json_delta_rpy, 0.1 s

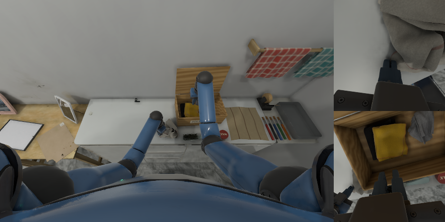R 584 -182 215, 9 0 -100, -2 -100 -1, 14. L 452 50 13, -4 -6 -100, -66 -75 7, 2. Base. Head 0 58. Camera 99 0 882, 53 0 -85, 0 -100 0

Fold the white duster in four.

{"right": {"position": {"x": -2.9, "y": 2.0, "z": 0.7}, "rotation": {"roll": 0.0, "pitch": -0.5, "yaw": 1.0}}, "left": {"position": {"x": -0.2, "y": 0.9, "z": 4.0}, "rotation": {"roll": 0.4, "pitch": -0.6, "yaw": 0.0}, "grip": 0.04}}
